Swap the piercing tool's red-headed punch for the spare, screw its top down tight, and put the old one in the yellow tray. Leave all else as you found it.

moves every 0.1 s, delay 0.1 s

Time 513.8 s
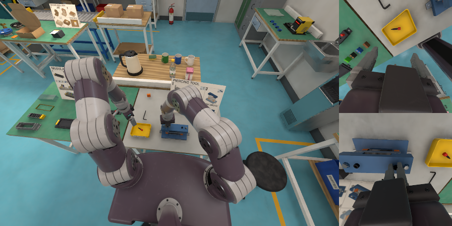C557 R496702344500600500400500491012e516586312 L434678344500600501565501424094e443559312

R501499499500550500500
R501499499500551500500
R501499499500551500500
R501499499500551500500
R501499499500551500500
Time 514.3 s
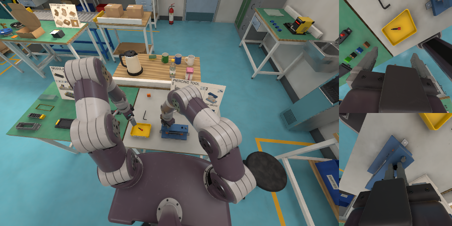C557 R496702344500600500435500576012e516586312 L434678344500600501565501424094e443559312

R501499499500551500500
R501499499500551500500
R501499499500551500500
R501499498500552500500
R501499498500552500500
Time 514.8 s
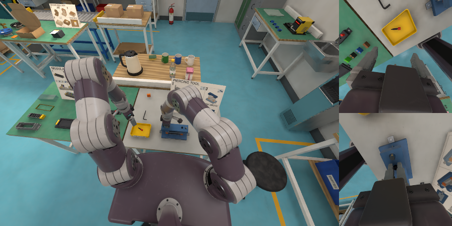C557 R496702344500600500528500596012e516586312 L434678344500600501565501424094e444559312

R501499498500551500500
R501499498500551500500
R501499498500551500500
R501499498500551501500
R501499498500551501500
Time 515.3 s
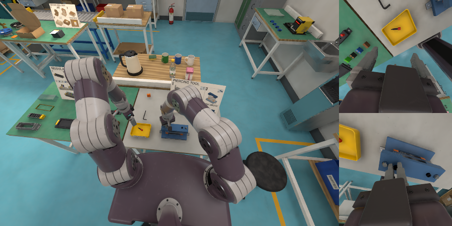C557 R496702344500600500596500529012e516586312 L434678344500600501565501424094e443559312

R501499498500551500500
R501499498500551500500
R500499498500552501500
R500499498500552501500
R500499498500551501500
